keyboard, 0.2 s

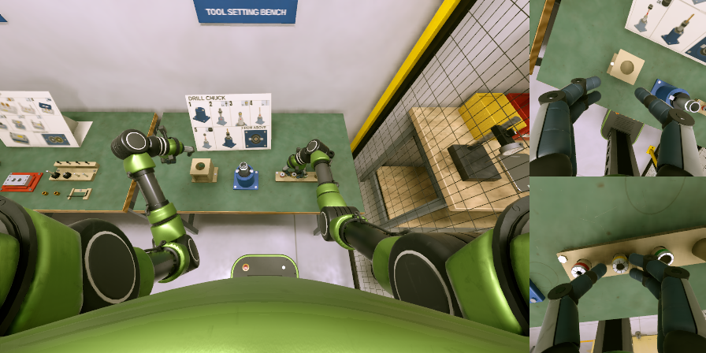R 149 916 470, 0 100 -1, 100 0 -9, 31, tips 0 -24 146, 12 24 146, -12 24 146. L -334 675 425, -10 94 32, 95 -1 32, 47, tips 0 33 146, 12 -31 146, -12 -31 147. Base. Head 0 63. Camera 1809, 0 89 45, 100 0 0

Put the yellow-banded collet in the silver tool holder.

R> f1 x1 L> a1
